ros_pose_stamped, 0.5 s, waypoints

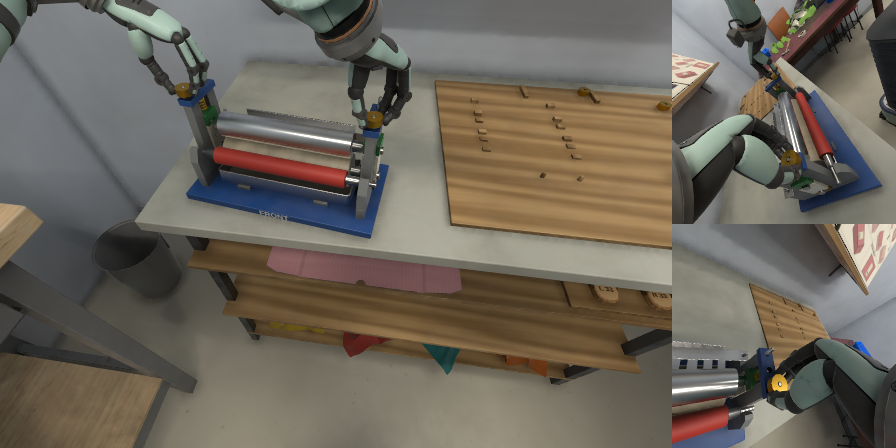R 592 -49 175, 1 2 -100, 49 -87 -2, 17, tips 10 23 104, 18 53 105, 3 53 105. L 665 222 176, -2 -3 -100, 0 100 -3, 18, tips 13 -24 104, 18 -55 105, 3 -54 105. Base. Head 0 34. Camera 234 0 401, 62 0 -78, 0 -100 0
right_pose: {position: {x: 0.5923, y: -0.0486, z: 0.1750}, orientation: {x: -0.967, y: -0.254, z: -0.007, w: 0.010}}
right_gripper: {position: 0.0171}
right_thumb: {thumb_x: 0.0104, thumb_y: 0.0232, thumb_z: 0.1042}
right_index: {index_x: 0.0176, index_y: 0.0531, index_z: 0.1052}
right_middle: {middle_x: 0.0034, middle_y: 0.0527, middle_z: 0.1052}
left_pose: {position: {x: 0.6648, y: 0.2222, z: 0.1765}, orientation: {x: -0.001, y: -1.000, z: 0.014, w: 0.012}}
left_gripper: {position: 0.0177}
left_thumb: {thumb_x: 0.0132, thumb_y: -0.0241, thumb_z: 0.1042}
left_index: {index_x: 0.0178, index_y: -0.0550, index_z: 0.1052}
left_middle: {middle_x: 0.0033, middle_y: -0.0539, middle_z: 0.1051}
base: {forward: 0.0000, left: 0.0000, turn_left: 0.000}
head: {pan: 0.000, tilt: 0.601}

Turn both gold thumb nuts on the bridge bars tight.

right_pose: {position: {x: 0.5935, y: -0.0477, z: 0.1765}, orientation: {x: -0.946, y: -0.323, z: -0.004, w: 0.010}}
right_gripper: {position: 0.0196}
right_thumb: {thumb_x: 0.0107, thumb_y: 0.0221, thumb_z: 0.1043}
right_index: {index_x: 0.0176, index_y: 0.0542, index_z: 0.1052}
right_middle: {middle_x: 0.0033, middle_y: 0.0547, middle_z: 0.1052}
left_pose: {position: {x: 0.6639, y: 0.2234, z: 0.1769}, orientation: {x: 0.069, y: -0.997, z: 0.016, w: 0.011}}
left_gripper: {position: 0.0198}
left_thumb: {thumb_x: 0.0132, thumb_y: -0.0232, thumb_z: 0.1042}
left_index: {index_x: 0.0180, index_y: -0.0561, index_z: 0.1054}
left_middle: {middle_x: 0.0030, middle_y: -0.0549, middle_z: 0.1053}
base: {forward: 0.0000, left: 0.0004, turn_left: 0.000}
